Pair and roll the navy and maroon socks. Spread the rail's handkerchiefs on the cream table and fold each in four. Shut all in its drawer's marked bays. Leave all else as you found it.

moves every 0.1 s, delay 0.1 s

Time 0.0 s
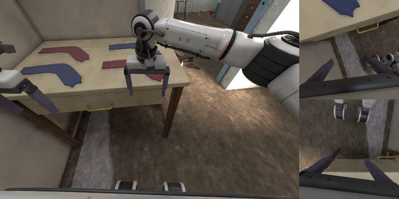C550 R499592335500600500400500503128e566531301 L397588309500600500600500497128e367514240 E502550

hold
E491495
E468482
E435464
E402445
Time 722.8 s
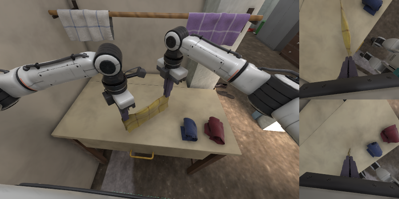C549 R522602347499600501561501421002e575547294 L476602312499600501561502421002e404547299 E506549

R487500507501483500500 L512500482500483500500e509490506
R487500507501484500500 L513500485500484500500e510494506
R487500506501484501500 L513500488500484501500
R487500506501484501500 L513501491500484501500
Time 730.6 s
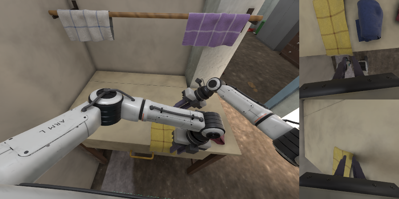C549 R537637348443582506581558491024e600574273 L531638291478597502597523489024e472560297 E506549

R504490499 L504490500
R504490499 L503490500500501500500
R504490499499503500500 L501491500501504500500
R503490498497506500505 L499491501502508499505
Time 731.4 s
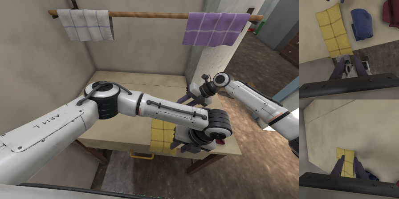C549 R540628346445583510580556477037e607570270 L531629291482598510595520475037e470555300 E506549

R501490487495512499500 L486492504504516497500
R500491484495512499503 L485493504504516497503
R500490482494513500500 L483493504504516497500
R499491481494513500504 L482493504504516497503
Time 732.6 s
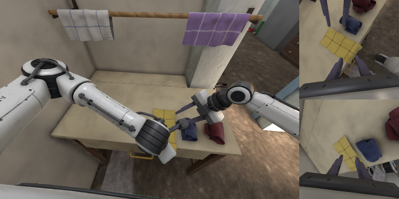C549 R540620323451585519549545426050e622567253 L512622295517593531554518418050e435544308 E506549

R496499482498510506500 L491500502505515494500
R497500482498510507500 L491500501505515494500
R497501482498510506500 L491500500505515494500
R497502482498510506500 L491500500505514494500
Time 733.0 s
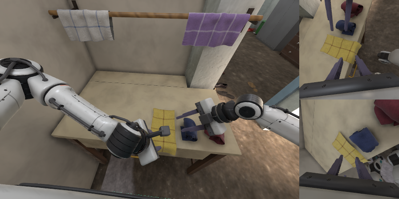C549 R538619315447581525532546417050e626566244 L508622296533589532535520408050e419543305 E506549

R497502482498509506500 L491500500504513494500
R497502483498509505500 L492501500504513494500
R496502483498509505500 L493501500504513495500
R496503483498508505500 L493501499504513495500e474494485
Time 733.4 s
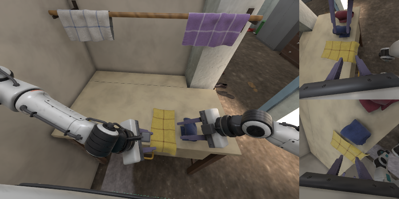C549 R537620307445577531515546412050e630565236 L504622296548582530517524405050e404542299 E506549

R497503484498507505500 L493501499504512495500e477494485
R497503485498507504500 L493502499504511495500e479496485
R497504486499507504500 L494502500503510496500
R497505487499506504500 L495502500503509497500
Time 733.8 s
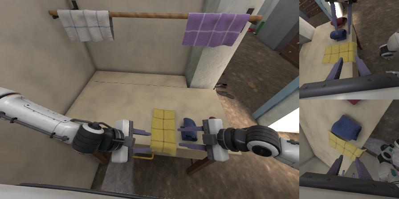C549 R535621300443574536501544410050e632563229 L501622296559577525501530405050e393540293 E506549

R498505488498506503500 L496502500503508497500
R498504490499505503500 L496502500502507497500
R499502494 L497502500501504498500
hold
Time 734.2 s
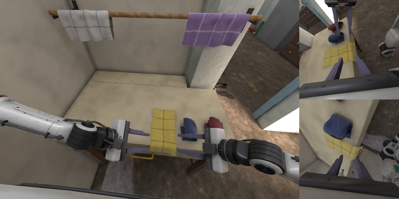C549 R534623295443571540490543410050e633563224 L499623296566573520490534406050e389539289 E506549

hold
hold
B495500500
B483500500
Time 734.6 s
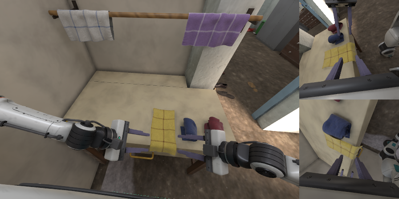C549 R534624294442571540490543410050e633562224 L499624296567572519490534407050e388539288 E506549

B469500500
B461500500
R500499499500501500500 B464500500
L500500500 B477500500
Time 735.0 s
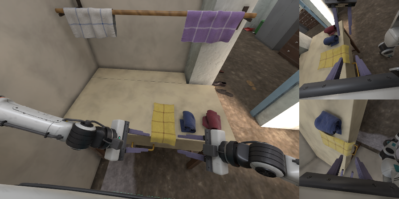C549 R534623294442571540490543410050e633563226 L499623296567572519490534407050e388539291 E506549

hold
hold
hold
hold
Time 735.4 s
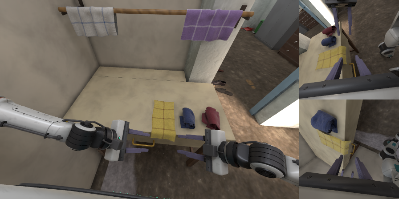C549 R534624294443571540489542410050e633563223 L499624295567572519490534407050e388539288 E506549

hold
hold
R499503502503500499500 L502503502504500500500
R498506502507500499503 L504506503508500499500
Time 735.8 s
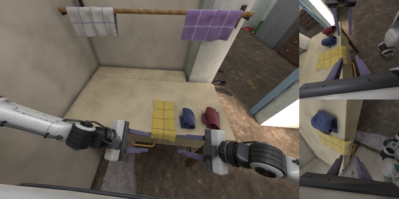C549 R534624294443571541490543410050e633563224 L499624296567572520490535407050e388539288 E506549

R497508502509500499500 L505508503510500499500
R497509503511501498500 L505509504512499499503
R497510504512501498500 L506510505513499499500
R496510504512500499505 L506510505514500499505
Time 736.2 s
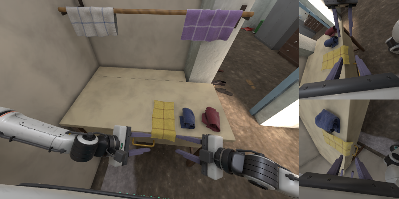C549 R533627296445566551490556418053e631567220 L501628297567567531491550414050e388550286 E506549

R496510504513500498500 L506511505516500499500
R497511504515501498500 L506511505517499498506
R497511504516501498500 L506510505517499498500
R498511504516501497504 L505511505518500499500e509527491
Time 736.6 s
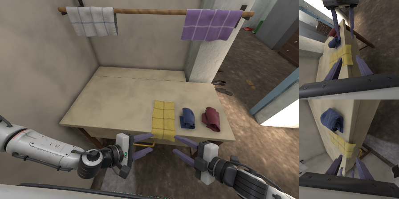C549 R531632297446555564491572431055e627575212 L504632299568556547492569428056e390563282 E506549

R498510505516501497500 L505511505518500499500
R498510504516500498500 L504510504518500498504
R499510503516500498500 L503509504518500498500
R500510503517501497500 L502510504519500498500
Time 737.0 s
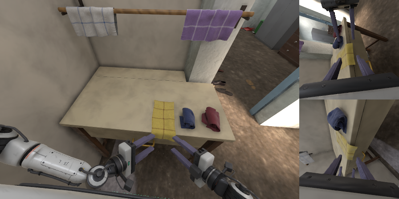C549 R530637299448540576494587451059e615585198 L506637302569540560494586450060e393575277 E506549

R500510503518501497500 L501509504518499498500e513520493
R500510502517500498500 L501508503518500498500
R501509502516500498500 L501508503517500498500
R500508503516500498500 L500508502516500498500
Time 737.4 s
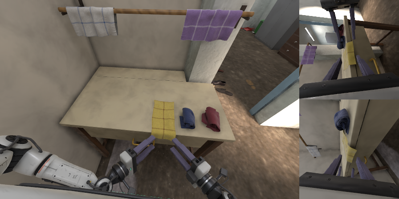C549 R530641300450521584497597475059e590595180 L506641303570519569497597475060e399584274 E506549

R499507502516500499500 L500507502516500499500
R499505502515500499500 L500507502515500499500
R500504502514500499500 L500506501513500499500
R500504502513500499500 L500505500512500499500
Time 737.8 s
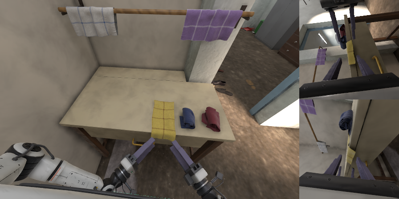C549 R530644301450502587500600498059e569601179 L506644304570501571500600499060e406591271 E506549

R500504501511500499500 L500504500510500499500
R500503501508500499500 L500504500508500499500
R500502501505500500500 L500502501505499499500
hold
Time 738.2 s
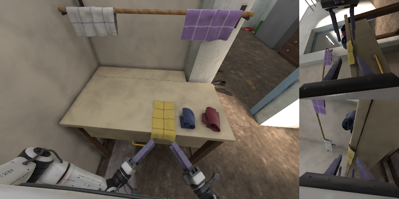C549 R530646301450489586501599513059e563605185 L506646304570489570502599513060e411596268 E506549

L500500500
hold
R500500500500500499494 L499501501500500501493
R503501504501500499500 L497502506502500501500
R507502509502501500493 L496502511503500500492
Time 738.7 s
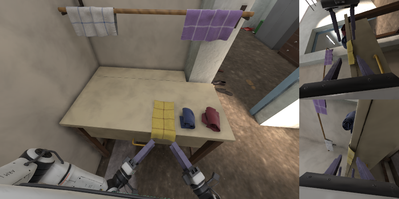C549 R530646301450488586502599514059e562605186 L506646304570489571502599514060e412597268 E506549

R507502513502500500500 L498501514502500500500
R504500515 L500500515e504496508
R502499514 L501500514
R500499511 L501499511
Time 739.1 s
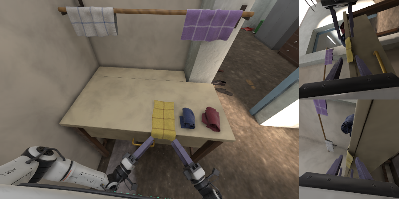C549 R533647307450486586502599517052e564607192 L505647310570487570501599517052e413596270 E506549

R500500506 L501500506
L500500502
hold
hold
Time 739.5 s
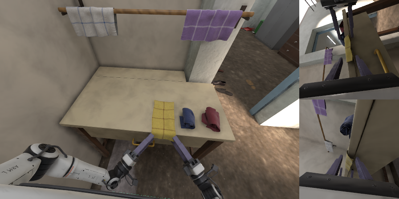C549 R533647310450487586502599517052e564608194 L506647313570487570501599517052e414595271 E506549

R499498500 L500498500
R499496500501501500500 L500496500
R500495499 L500494499501500500500
R500494499 L500494498
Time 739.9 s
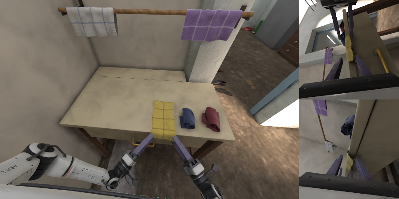C549 R533646310451486586502598517052e563608193 L506646313570487570501599517052e413595271 E506549

R500494497499500500500 L500494497500500500500
R499495495 L499494496499500500500
R499495495498500500500 L499494496498500500500
R500494496497500500500 L500494496497501500500
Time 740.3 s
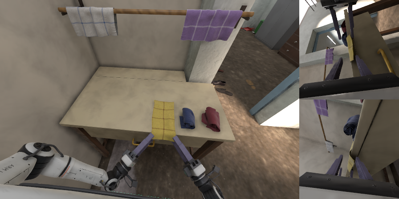C549 R533643308451487586502599516052e564607190 L505643311570487571501599516052e411594272 E506549

R500494496497500500500 L500495496497501500500
R500494497498500501500 L499495496497500500500
R500496497498500501500 L500495497
R500497498 L500496499499500500500
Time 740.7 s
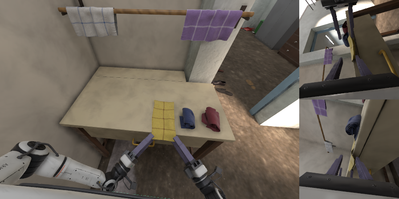C549 R533641307451490587502599512052e565605186 L505640310570491571501599512052e408592272 E506549

R500498499499500500500 L500498499499500500500
hold
hold
hold
R498500501 L502500500500500500497
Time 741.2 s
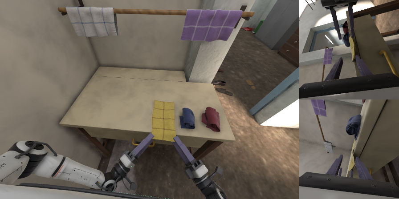C549 R533640306451492587502599510052e566604185 L505640309570492571501599511052e407591272 E506549

R497500501500500500497 L504500500500500500496
R497500501 L505501500
R497500501500500500486 L505501500499500500500
R498500502499500500500 L504500501498500500489
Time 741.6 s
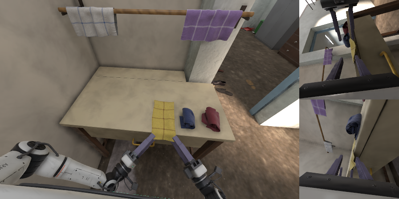C549 R532640306451492587501599510052e565604185 L507640309570491571501599511048e408592272 E506549

R499500502497500501479 L502500502497500500479
R499500503496499501500 L501500503497500500500
R500501503496500500494 L501501503497500500495
R500501503497500500500 L500501503497500501500
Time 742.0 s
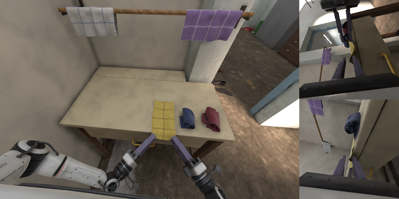C549 R531640308451495587500600506022e567604185 L508640310570495571501600506022e408591272 E506549

L500500503497500501500
R501500501499500500500
L500500500
R500500500
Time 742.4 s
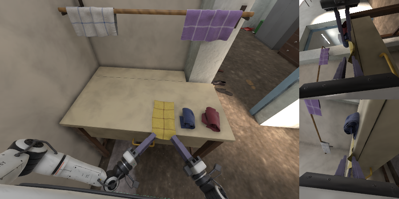C549 R531640308451497587500600503022e568604185 L508640311570498571500600503022e407590273 E506549

hold
L500500500500500500497
R500500500497500498500 L500501500498500500500
R500500500493500496500 L500501500496500500500
R500500500490500495500 L500500500494500501497
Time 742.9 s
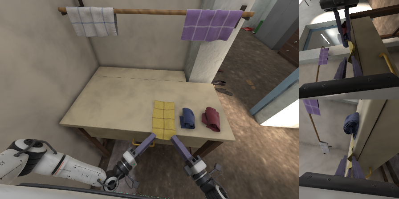C549 R531640308451501587502600500022e569604184 L508640311570499571500600501019e407590273 E506549

R500500501489500494503 L500501500493500501495
R500500500487500493500 L500501501492500501500
R499499501487500492500 L500501501492500501495e495493505
R499499501487500492500 L500501500491500501500
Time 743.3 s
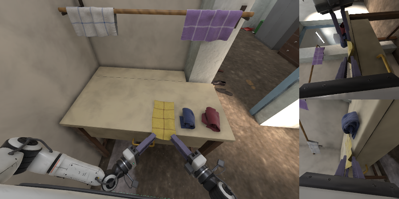C549 R531640309452522585512598482022e585600185 L508641311570508571499599490008e404588274 E506549

R501501500486501492500 L499501500491500501497
R503504499485501491500 L500500500492500500500
R503506499485501491500 L500501500492500500495
R502505500486500492500 L500501501492500501500
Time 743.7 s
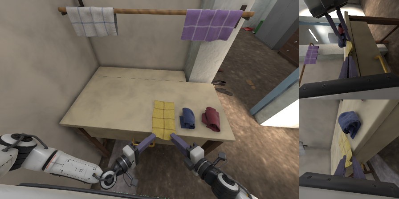C549 R531640309457545579523589462025e613590207 L508641311570518569498597477002e401585275 E506549

R500503500487500493500 L500501501493500501500
R499503501489500494500 L500501500494500501500
R499502501491499495500 L500500499495500501500
R499501500
